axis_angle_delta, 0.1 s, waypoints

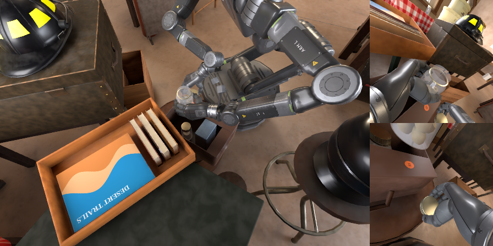R 354 149 435, 1 0 -100, 100 -7 1, 53, tips 16 13 124, 22 80 125, 4 81 125, -13 73 121, -28 88 110. L 420 279 581, 21 -91 -36, -97 -22 0, 63, tips 15 -7 124, 20 -85 125, 4 -86 125, -13 -86 122, -27 -87 110. Camera 495 774 1226, -6 -50 -86, -97 24 -7

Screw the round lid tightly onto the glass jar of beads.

right position: 1.6 -3.6 4.4; rotation: 0.00 0.01 1.00 12.1; gripper: 3.8; thumb: 0.2 3.6 -0.9; index: -0.1 -2.2 -0.5; middle: 0.1 -1.3 -0.3; ring: 0.0 -0.3 -0.1; little: 0.0 0.0 0.0
left position: 0.0 0.0 0.0; rotation: -0.09 0.40 -0.91 1.0; gripper: 4.9; thumb: 0.2 -3.9 -0.8; index: 0.0 2.2 -0.3; middle: 0.0 1.1 -0.2; ring: 0.0 0.5 0.0; little: 0.0 -0.1 0.0
